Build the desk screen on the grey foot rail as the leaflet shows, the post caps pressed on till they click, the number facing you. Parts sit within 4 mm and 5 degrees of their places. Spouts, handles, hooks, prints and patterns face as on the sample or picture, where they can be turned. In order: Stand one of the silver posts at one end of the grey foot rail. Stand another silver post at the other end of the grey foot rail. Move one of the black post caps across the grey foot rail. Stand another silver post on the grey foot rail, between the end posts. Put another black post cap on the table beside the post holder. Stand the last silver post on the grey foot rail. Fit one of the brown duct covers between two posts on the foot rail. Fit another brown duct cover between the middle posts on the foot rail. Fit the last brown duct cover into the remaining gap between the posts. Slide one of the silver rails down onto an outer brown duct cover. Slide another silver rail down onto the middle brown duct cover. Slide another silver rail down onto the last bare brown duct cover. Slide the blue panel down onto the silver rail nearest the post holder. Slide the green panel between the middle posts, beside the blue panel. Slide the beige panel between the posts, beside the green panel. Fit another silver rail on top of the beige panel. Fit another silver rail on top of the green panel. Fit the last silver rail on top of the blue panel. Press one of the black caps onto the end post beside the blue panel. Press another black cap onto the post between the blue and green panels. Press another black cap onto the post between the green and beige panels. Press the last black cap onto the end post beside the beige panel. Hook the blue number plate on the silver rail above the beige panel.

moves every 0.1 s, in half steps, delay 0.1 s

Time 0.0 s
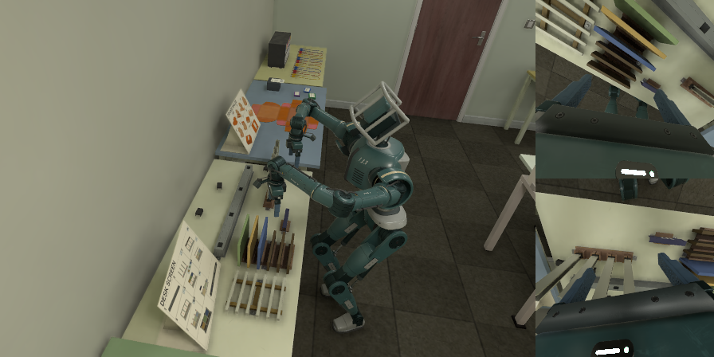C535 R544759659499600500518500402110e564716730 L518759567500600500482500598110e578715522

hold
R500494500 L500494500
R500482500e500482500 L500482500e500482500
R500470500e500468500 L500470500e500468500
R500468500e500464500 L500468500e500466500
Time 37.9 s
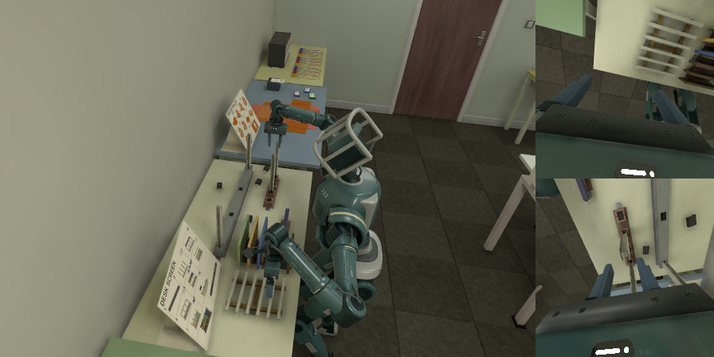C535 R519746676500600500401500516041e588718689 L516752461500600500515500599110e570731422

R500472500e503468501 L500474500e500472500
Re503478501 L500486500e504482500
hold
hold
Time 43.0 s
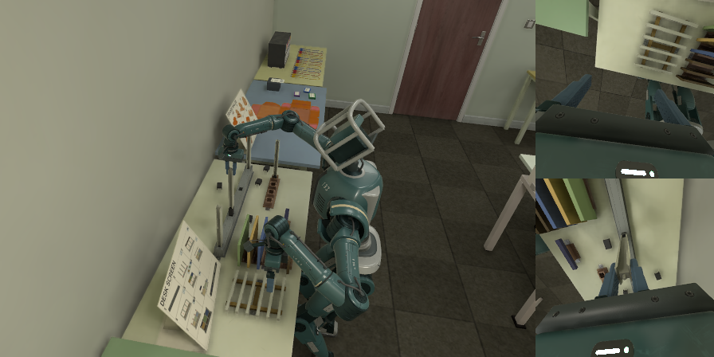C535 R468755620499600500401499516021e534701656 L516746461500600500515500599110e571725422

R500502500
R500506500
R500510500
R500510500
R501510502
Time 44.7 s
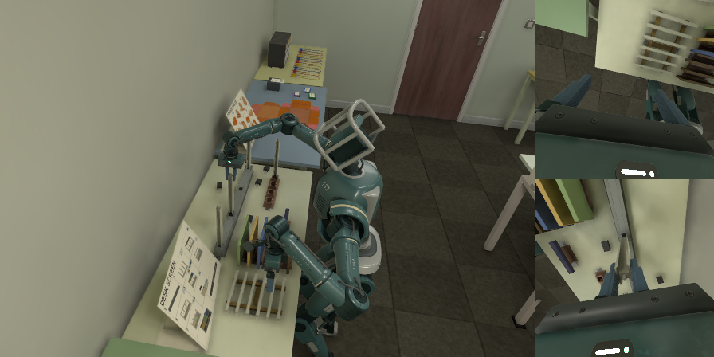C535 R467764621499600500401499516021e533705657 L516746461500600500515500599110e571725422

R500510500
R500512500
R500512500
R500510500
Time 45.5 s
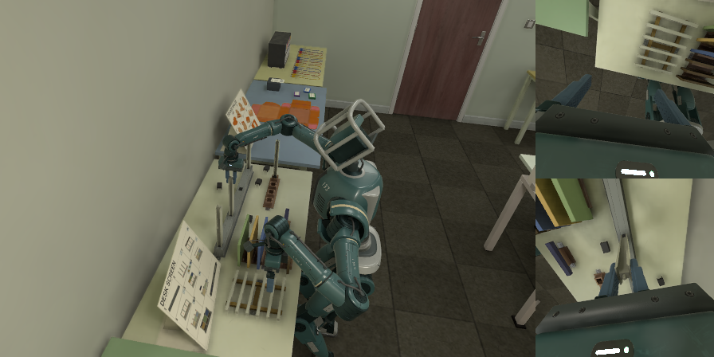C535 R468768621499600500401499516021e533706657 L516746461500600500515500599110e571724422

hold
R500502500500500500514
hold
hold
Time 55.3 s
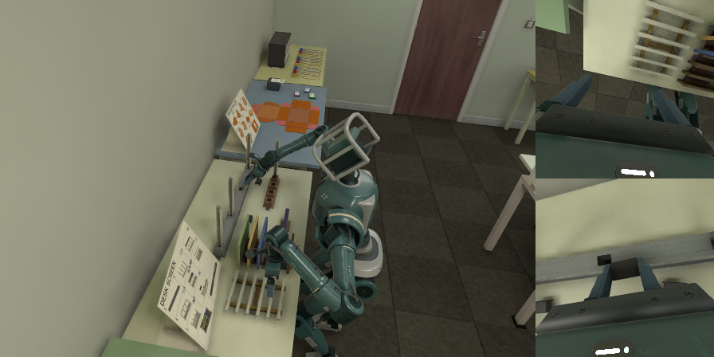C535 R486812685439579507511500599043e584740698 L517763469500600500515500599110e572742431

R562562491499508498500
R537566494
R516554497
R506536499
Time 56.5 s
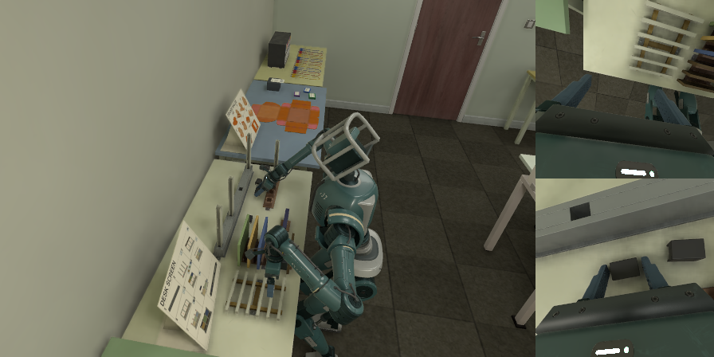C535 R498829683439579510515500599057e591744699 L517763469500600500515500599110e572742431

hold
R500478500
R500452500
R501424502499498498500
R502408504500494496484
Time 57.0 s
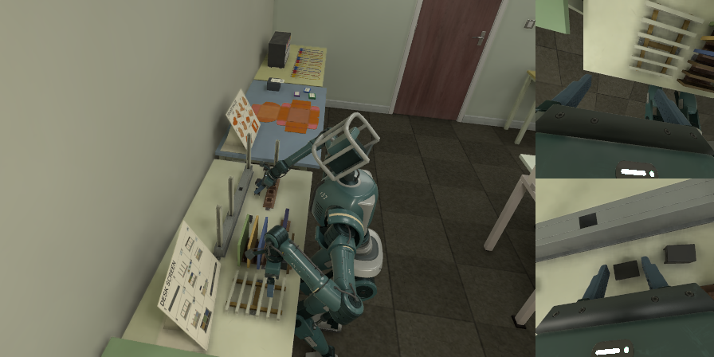C535 R498822683440579509515500599057e593744699 L517763469500600500515500599110e572742431

R506398508500488496500
R511398510498482492500
R516398515500472487500
R520400519501464484500
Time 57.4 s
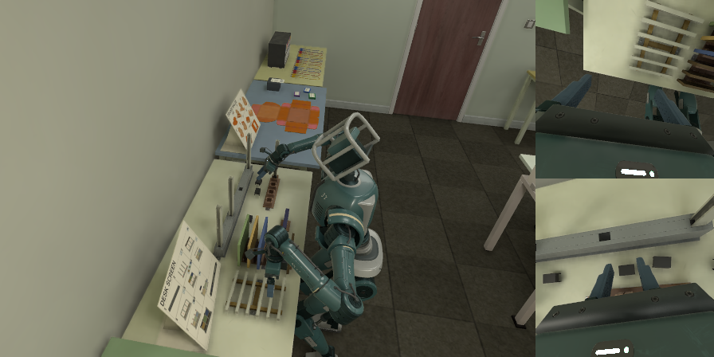C535 R500800685443582503504500600041e603742698 L517763469500600500515500599110e572742431

R525402526502456481500
R529404528504450480500
R532410531505446478500
R534414535509442476500
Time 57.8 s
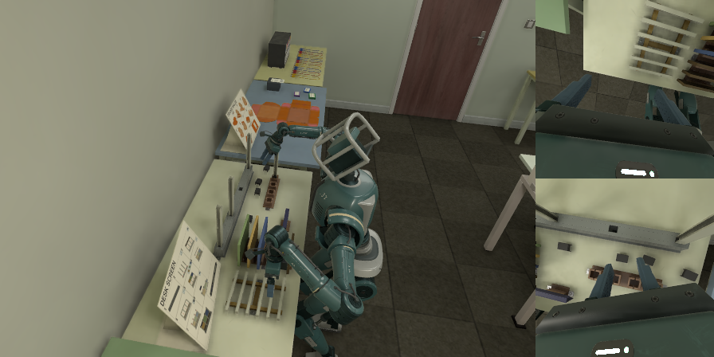C535 R506778690457589488471499596041e605741698 L517763469500600500515500599110e572742431

R536420538511440477500
R537426540514440478500
R536434543517440481500
R534438544520442482500e458468495
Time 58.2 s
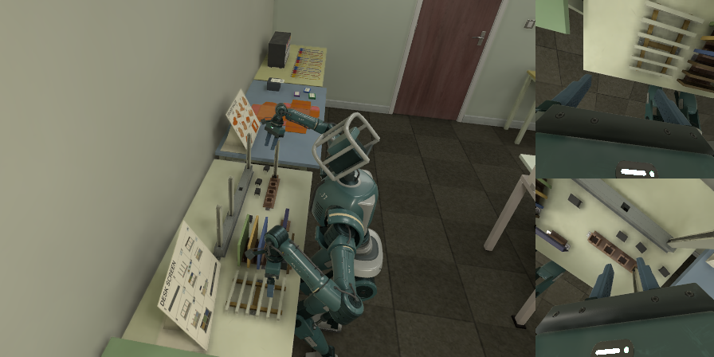C535 R515761698479596481432500574041e596737699 L517763469500600500515500599110e572742431

R533446546521442483500e464468495
R533454546523442487500e480468494
R529474542522448490500e496472495
R523492535519456493500e505476497
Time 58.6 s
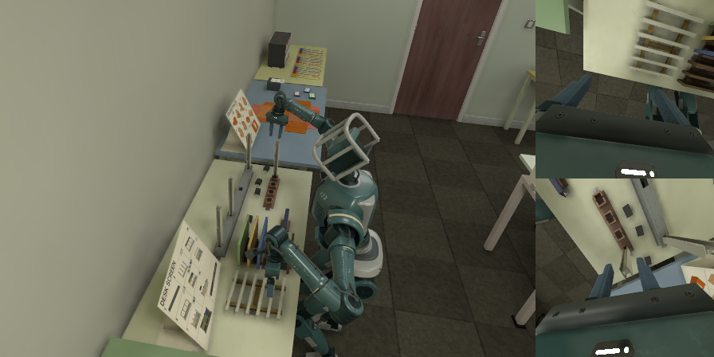C535 R522750708495599491407499538041e590730698 L517763469500600500515500599110e572742431

R517518527515468495500
R511534519512478497500
R505538511505488497500
R502532504502494499500
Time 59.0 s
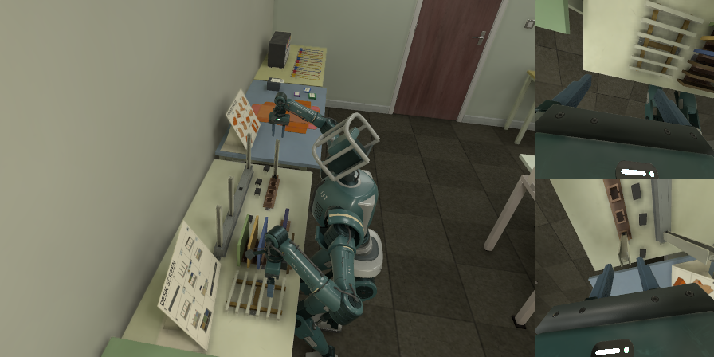C535 R525754713500600500401500517041e592729698 L517763469500600500515500599110e572742431

R501518502
hold
R500500500
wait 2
R500490500e502490499 L500490500e502488499
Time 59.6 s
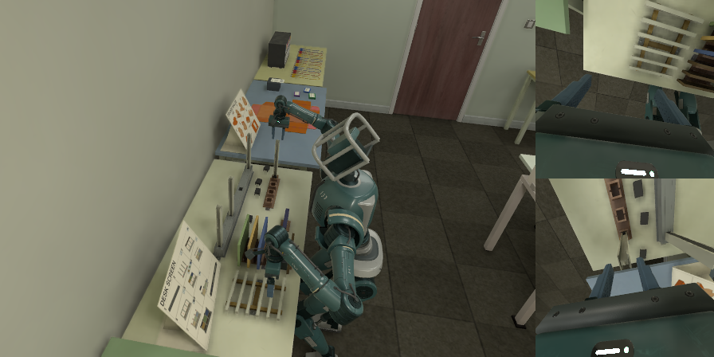C535 R525757713500600500401500515041e593731698 L517763469500600500515500599110e572742431

R500474500e502474499 L500474500e502472499
R500458500e500462500 L500460500e498464501
R500450500e497456499 L500450500e496456500
R500454500e500458500 L500452500e498454501
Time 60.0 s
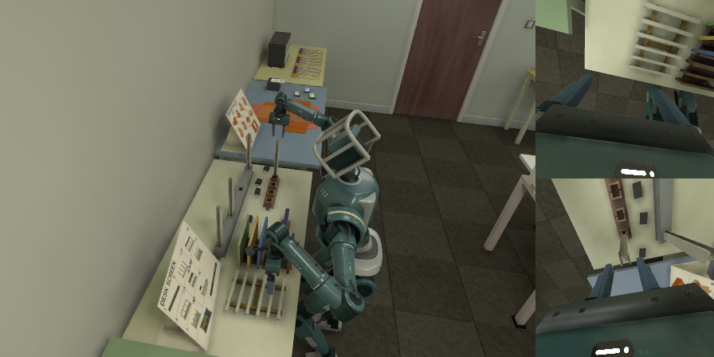C535 R526752713500600500401500515041e593726698 L517758469500600500515500599110e572738431

R500458500e500458500 L500458500e500456500
R500460500e502458499 L500460500e500458500
R500468500e503464501 L500468500e502466499
R500484500e504476500 L500484500e504476500
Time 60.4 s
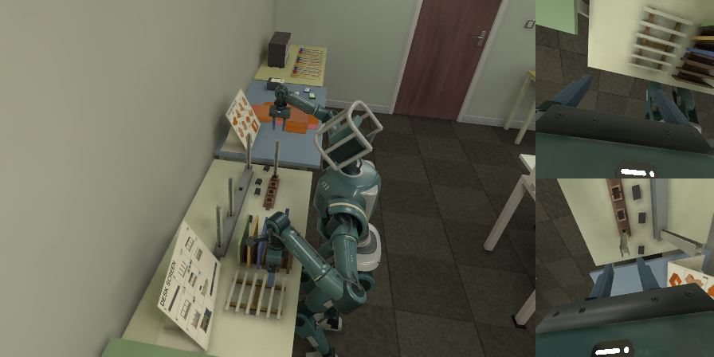C535 R526742713500600500401500515041e593716698 L517748469500600500515500599110e571728431

hold
hold
hold
hold
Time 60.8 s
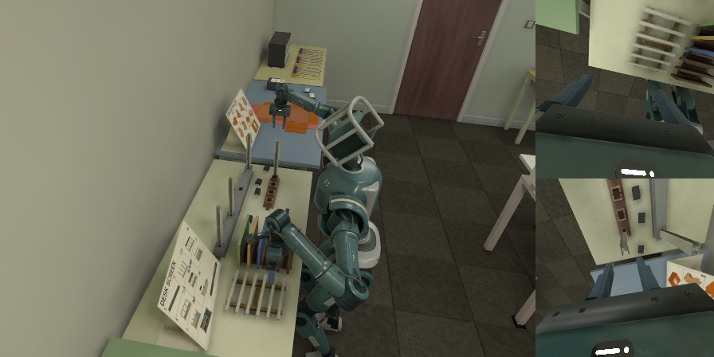C535 R526740713500600500401500515041e594713698 L517746469500600500515500599110e572725430

R500520500
R500546500
R502574499
R502590499
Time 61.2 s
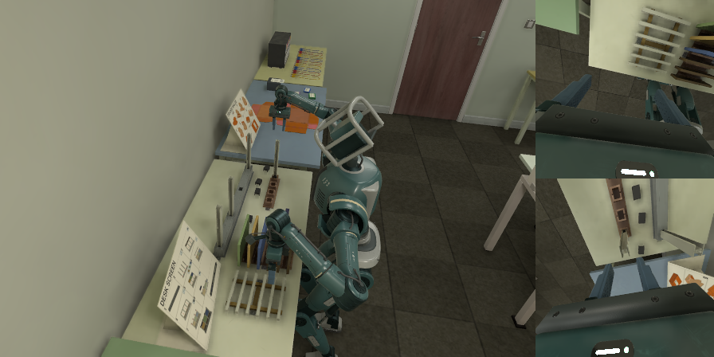C535 R525745713500600500401500515041e595715698 L517746469500600500515500599110e572725431

R500588500
R500574500
R500554500
R500536500
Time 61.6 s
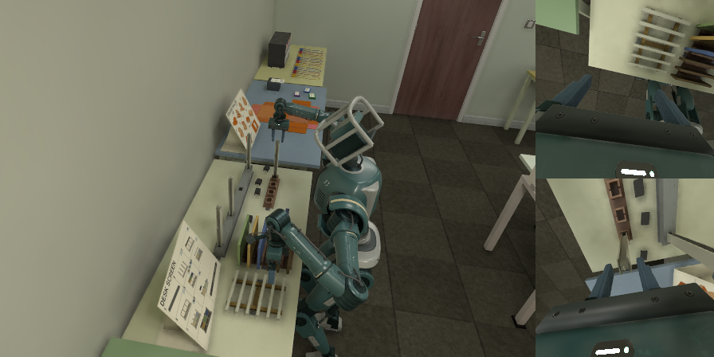C535 R526763713500600500401500515041e598720699 L517746469500600500515500599110e572725431

R500516500
hold
hold
R500500500500500500460
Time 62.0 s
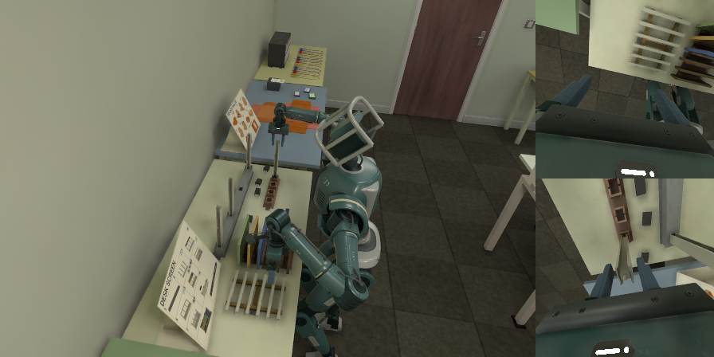C535 R526768713500600500401500515041e599721699 L517746469500600500515500599110e572725431

hold
hold
hold
hold
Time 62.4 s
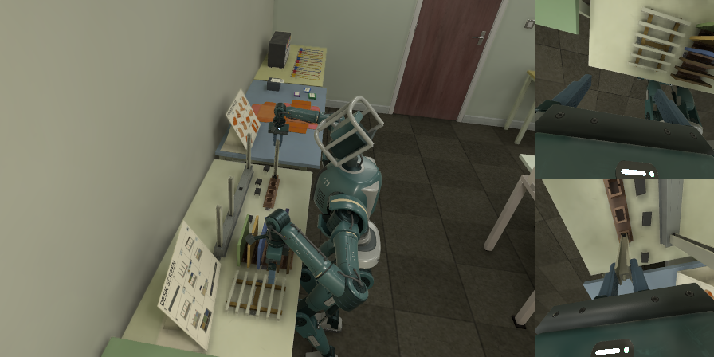C535 R526768713500600500401500515021e599721699 L517746469500600500515500599110e572725431

hold
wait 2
R500478500
R500456500
R496442497
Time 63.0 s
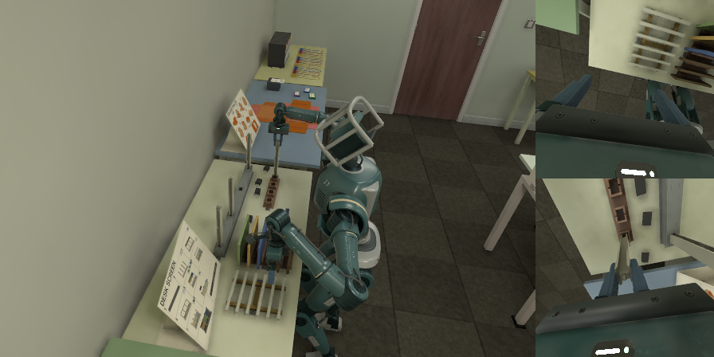C535 R526767713500600500401500515021e599721699 L517746469500600500515500599110e572725430

R492440493
R475448479
R454458464e463464496
R434470449e447456492
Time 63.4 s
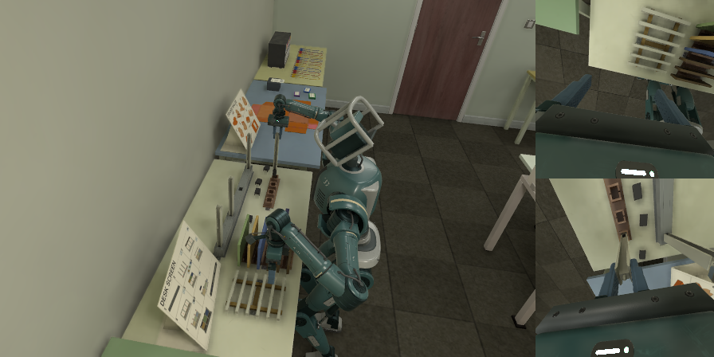C535 R523755711500600500401500515021e595718698 L517746469500600500515500599110e572725431

R421478440e434456487
R416486435e427462481
R416490434e424464476
R418494435
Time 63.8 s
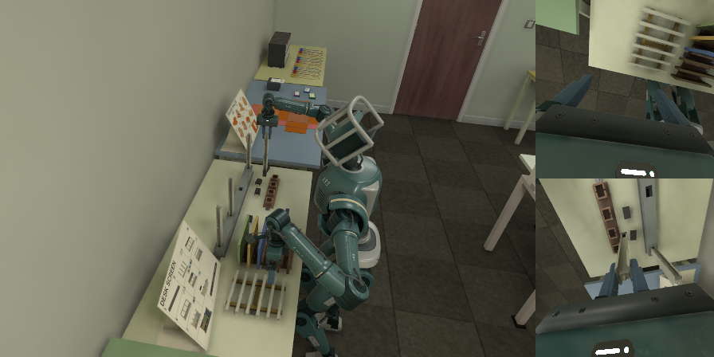C535 R507749699500600500401500515021e581708696 L517746469500600500515500599110e572724430

R418496435501502502500
R416502435
R420508438
R432514446
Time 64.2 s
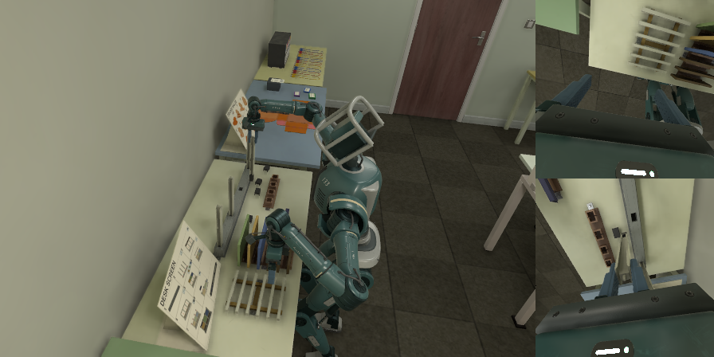C535 R489749685500600501401500516021e563703688 L517746469500600500515500599110e572724431

R447520459
R468522475
R485522487
R494514496
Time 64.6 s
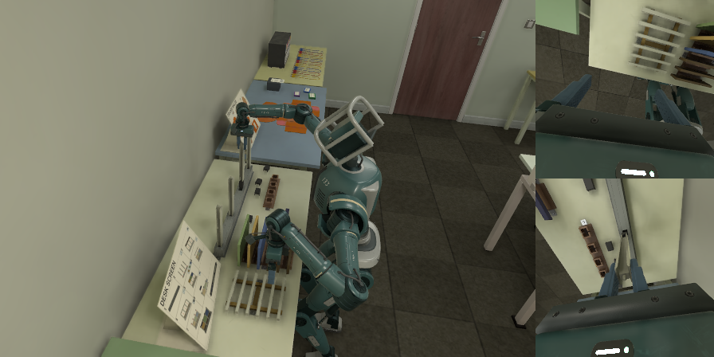C535 R477753675500600501401500516021e552703682 L517746469500600500515500599110e572724430

hold
hold
hold
R502500499
R502504499
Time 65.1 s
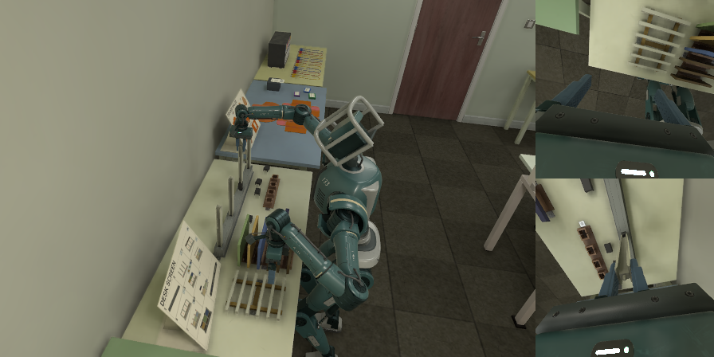C535 R476755675499600501401499516021e551704681 L517746469500600500515500599110e572724431

R503508501
R501510502
R500510500
R500510500
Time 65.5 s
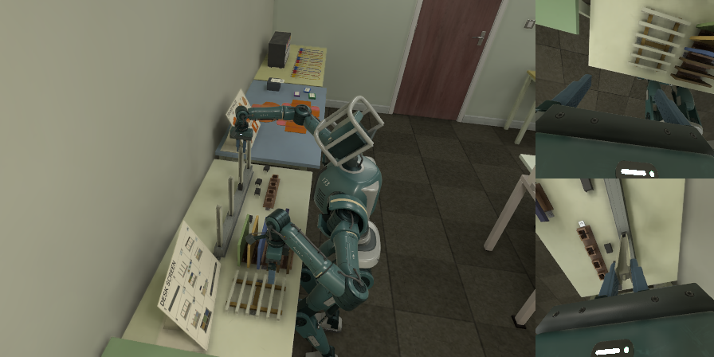C535 R476757675499600501401499516021e551704682 L517746469500600500515500599110e572724430

R500510500
R500510500
R502510499
R502510499
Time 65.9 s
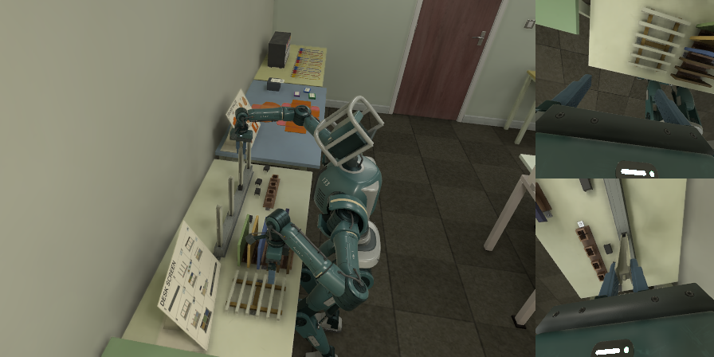C535 R476760675499600501401499516021e551705682 L517746469500600500515500599110e572724430

R500510500
R500510500
R500510500
R500510500
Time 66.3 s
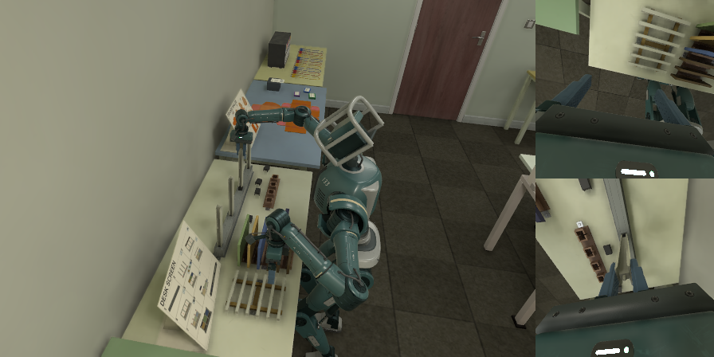C535 R477762675499600501401499516021e551706682 L517746469500600500515500599110e572724430

R500510500
R500510500
R500510500e499494498
R500510500e499494498
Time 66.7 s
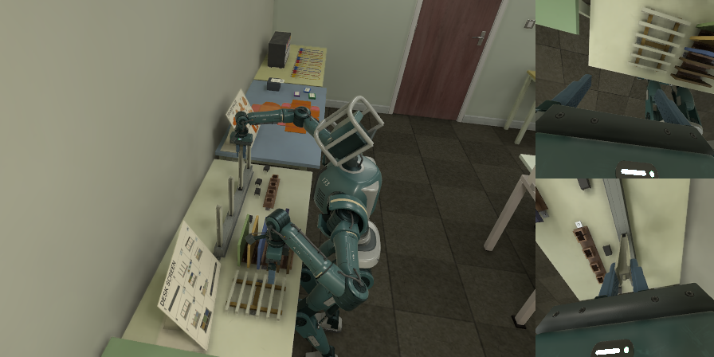C535 R476765675499600501401499516021e551707683 L517746469500600500515500599110e572724430

R500510500e500502500
R502512499
R500510500
R500508500
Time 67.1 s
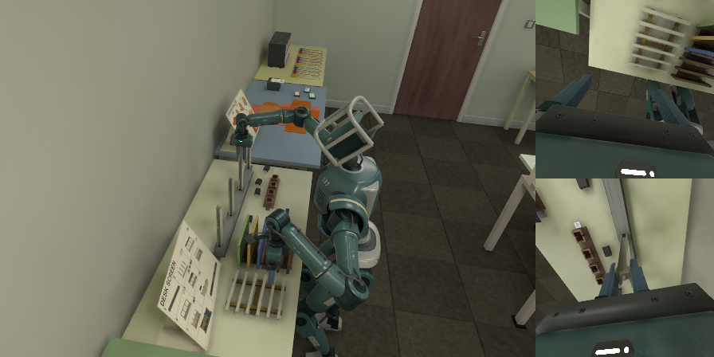C535 R477767675499600501401499516021e551707683 L517746469500600500515500599110e572724430

hold
hold
R500500500500500500514
hold
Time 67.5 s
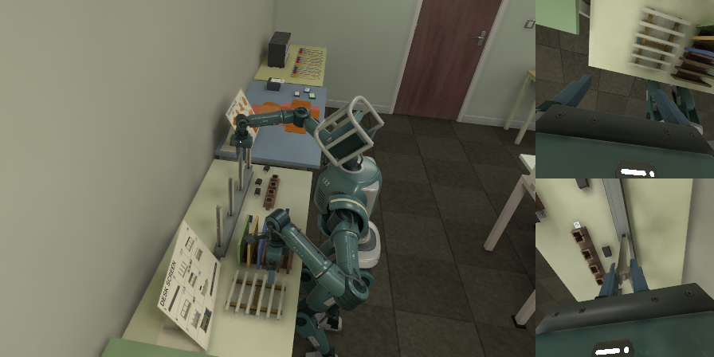C535 R476768675499600501401499516021e551708683 L517746469500600500515500599110e572724430

hold
hold
hold
hold
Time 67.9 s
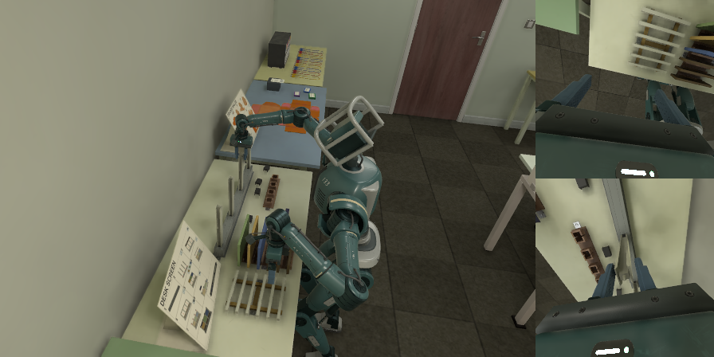C535 R476768675499600501401499516035e551708683 L517746469500600500515500599110e572724430

hold
hold
R500478500
R500454500
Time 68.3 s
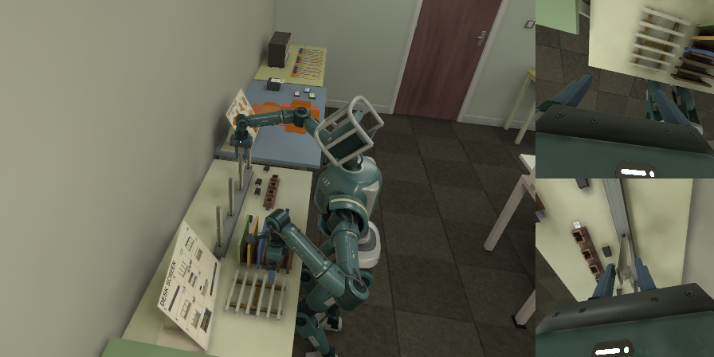C535 R477768675500600501401499516035e551708683 L517746469500600500515500599110e572724430

R502442499
R505446496500500500493
R514464478
R527484454
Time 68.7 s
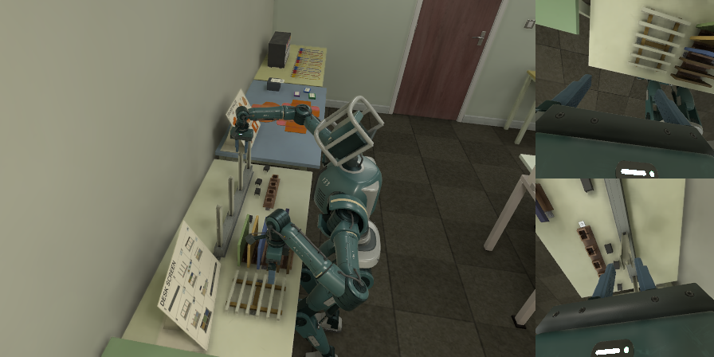C535 R477756674499600501401499516030e552704682 L517746469500600500515500599110e572724430

R541502432
R551516416
R557528411e519498511
R557534409e512496506
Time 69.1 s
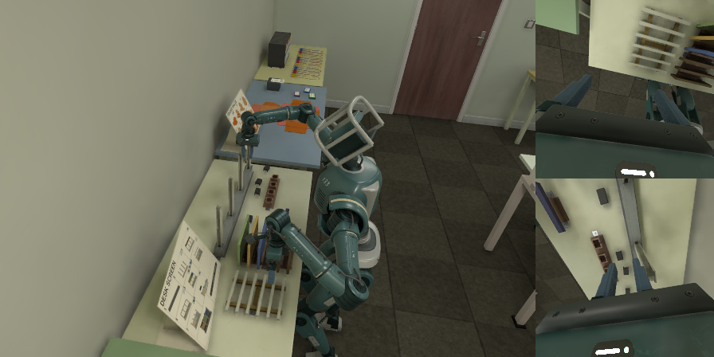C535 R487757658499600501401499516028e556703685 L517746469500600500515500599110e572724430

R555538410
R555540410
R556540412
R556540412
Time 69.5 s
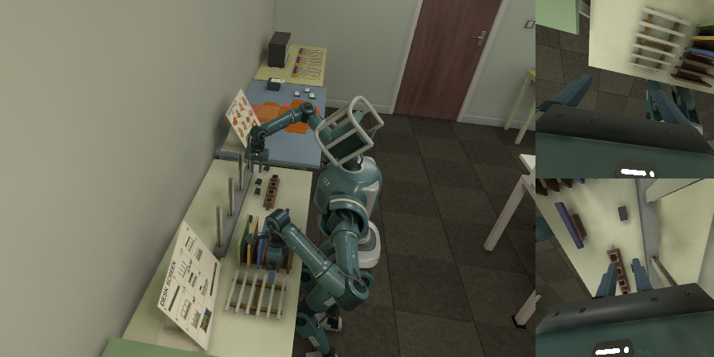C535 R499766639499600501401499516028e557703685 L517746469500600500515500599110e572724430

R556540412
R555540410e463496473
R555538410e457492465
R556540412e452496459
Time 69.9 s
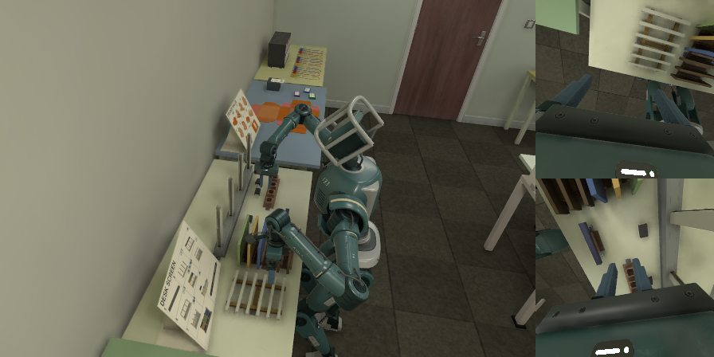C535 R510774619499600501401499516028e551703681 L517746469500600500515500599110e572724430

R556540412e446502452
R556538412497500499500e442506443
R554540413e439508432
R552540413
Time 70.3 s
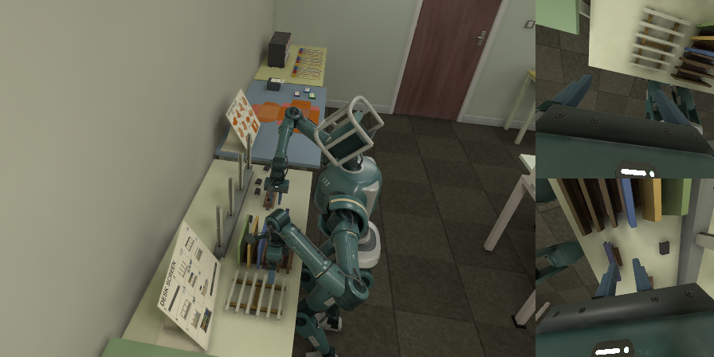C535 R522783600499600500401499516028e539703670 L517746469500600500515500599110e572724431

R554544413
R553548415
R552554418
R547560422
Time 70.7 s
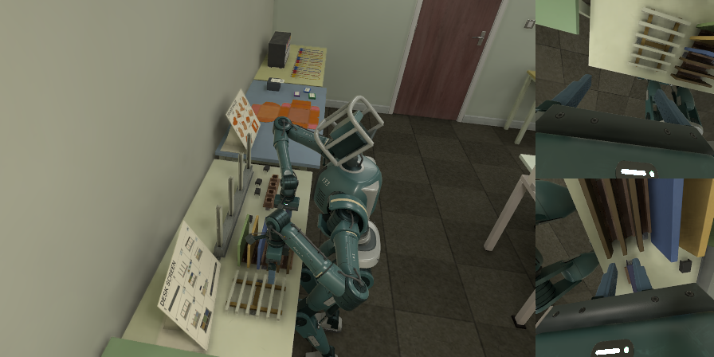C535 R534793581499600500401499516028e526707651 L517746469500600500515500599110e572724430

R541568432
R533576447e479554423
R518576472
R506570490
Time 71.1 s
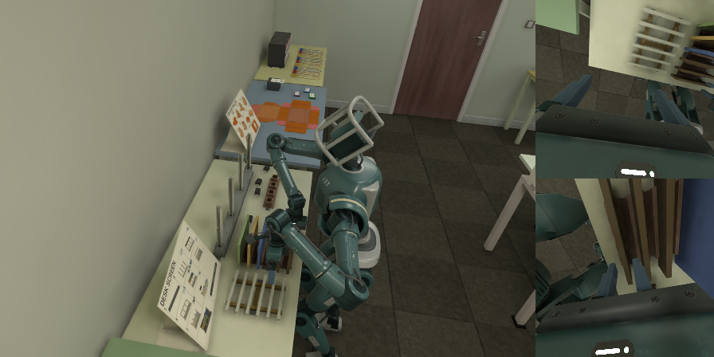C535 R542809567499600500401499516028e519719631 L517746469500600500515500599110e572724430

R500554500
R499538503
R500518500500500500500
R500504500
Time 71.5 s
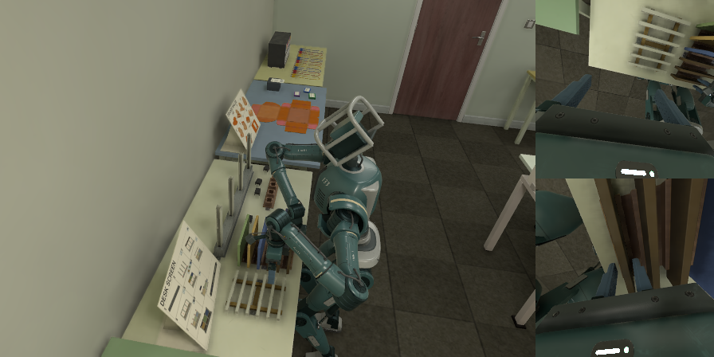C535 R543820567499600500401499516028e518727627 L517746469500600500515500599110e572724431

hold
hold
R500500500500500500472
hold
hold
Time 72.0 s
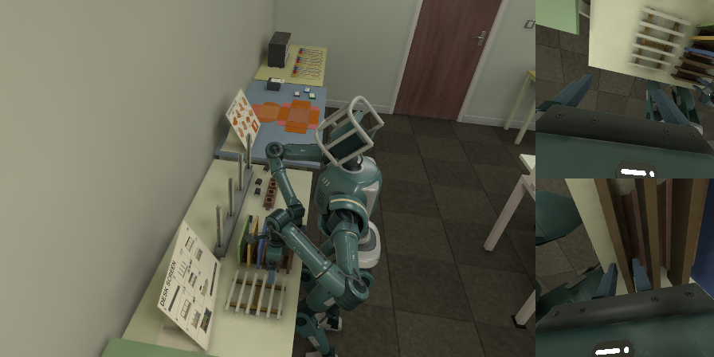C535 R542820567499600500401499516023e518728627 L517746469500600500515500599110e572724431

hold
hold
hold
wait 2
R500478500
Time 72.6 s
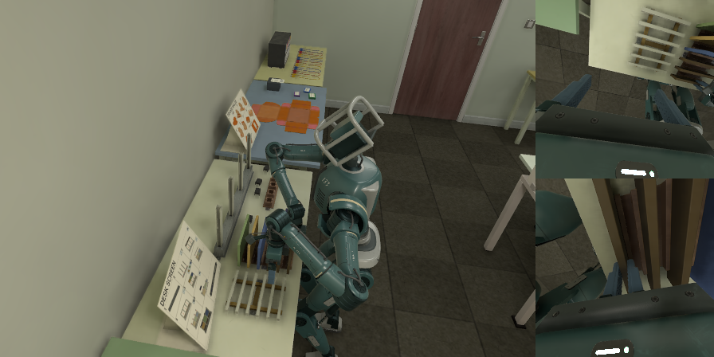C535 R542820567499600500401499516011e518728627 L517746469500600500515500599110e572724431

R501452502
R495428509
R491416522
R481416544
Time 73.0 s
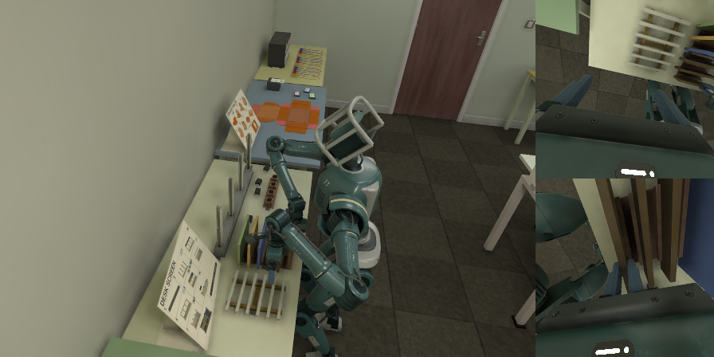C535 R542808568499600500401499516012e519722630 L517746469500600500515500599110e572724431

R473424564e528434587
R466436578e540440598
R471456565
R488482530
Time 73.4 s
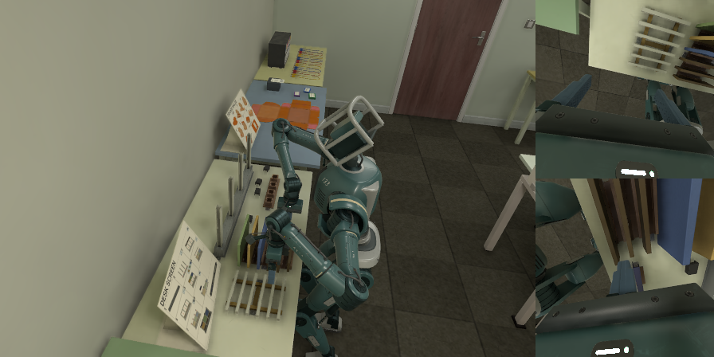C535 R536793583499600500401499516000e525708648 L517746469500600500515500599110e572724430

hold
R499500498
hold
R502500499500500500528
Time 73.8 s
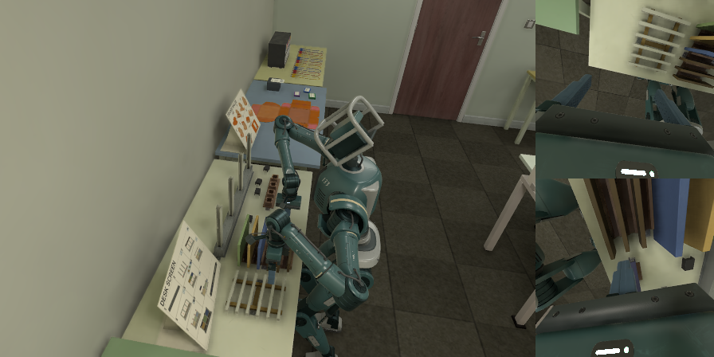C535 R535791584499600500401499516000e527706652 L517746469500600500515500599110e572724430

R509504487
R517510470
R526524452
R532540441
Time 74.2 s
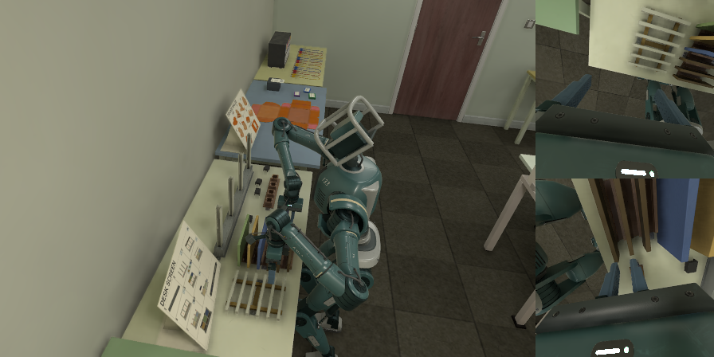C535 R538793580499600500401499516024e525707649 L517746469500600500515500599110e572724430

R527550450
R520554466
R511546481498502501500
R506534493
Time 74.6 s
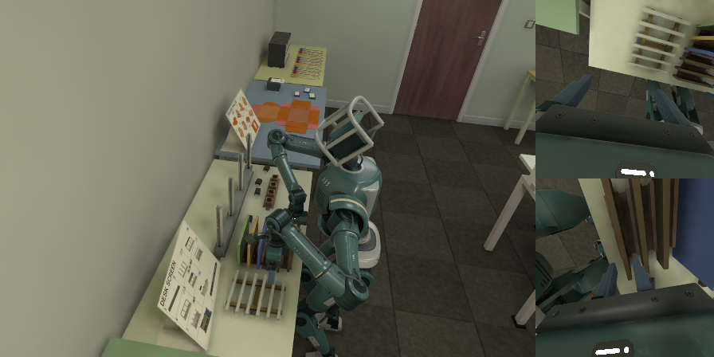C535 R543804570500600500401500516028e520715634 L517746469500600500515500599110e572724430

R502518499500500500500
R500506500
hold
hold
R500518500
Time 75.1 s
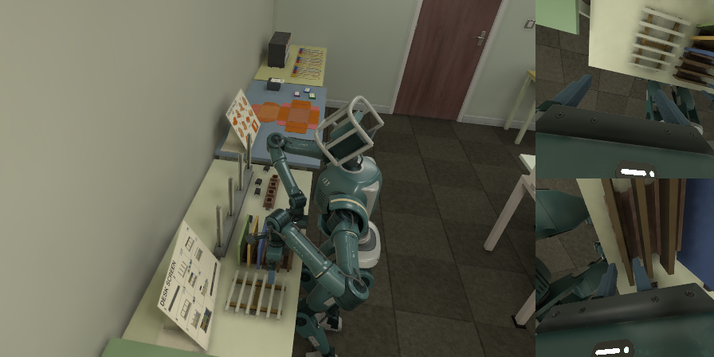C535 R543807570499600500401499516028e519719632 L517746469500600500515500599110e572724430

R498536501
R498546501e498524486
R500548500
R500540500
